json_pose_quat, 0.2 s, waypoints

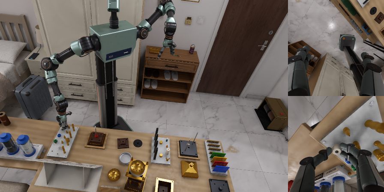R 135 -552 48, 5 -19 -98, 98 22 0, 18, tips 0 -18 145, 12 17 146, -12 17 147. L 313 326 581, 0 0 -100, 0 -100 0, 126, tips 0 75 145, 12 -74 147, -12 -74 147. Base. Camera 1280 -697 1377, -56 49 -67, 59 80 9
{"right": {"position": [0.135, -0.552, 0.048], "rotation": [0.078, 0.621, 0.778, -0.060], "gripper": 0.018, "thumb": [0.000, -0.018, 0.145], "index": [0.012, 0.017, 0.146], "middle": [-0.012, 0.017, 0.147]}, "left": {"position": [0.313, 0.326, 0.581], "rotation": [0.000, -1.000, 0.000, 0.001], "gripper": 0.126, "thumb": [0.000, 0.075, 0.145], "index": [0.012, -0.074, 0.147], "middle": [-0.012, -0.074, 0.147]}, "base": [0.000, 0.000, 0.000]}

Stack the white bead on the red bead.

{"right": {"position": [0.144, -0.550, 0.070], "rotation": [0.078, 0.622, 0.777, -0.061], "gripper": 0.003, "thumb": [0.000, -0.013, 0.143], "index": [0.012, 0.013, 0.145], "middle": [-0.012, 0.012, 0.145]}}
